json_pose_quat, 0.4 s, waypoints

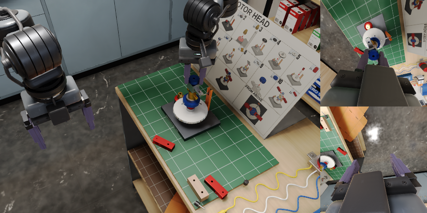R 313 -169 1127, 0 0 -100, 0 -100 0, 94. L 234 210 1042, 0 -1 -100, 56 83 -1, 31. Base. Camera 728 -167 1619, -58 31 -75, 48 88 0
{"right": {"position": [0.313, -0.169, 1.127], "rotation": [0.000, 1.000, 0.000, 0.000], "gripper": 0.094}, "left": {"position": [0.234, 0.210, 1.042], "rotation": [0.001, 0.292, 0.957, -0.004], "gripper": 0.031}, "base": [0.000, 0.000, 0.000]}

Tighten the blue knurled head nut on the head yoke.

{"right": {"position": [0.313, -0.168, 1.127]}, "left": {"position": [0.233, 0.210, 1.042], "rotation": [0.001, 0.267, 0.964, -0.004], "gripper": 0.022}}
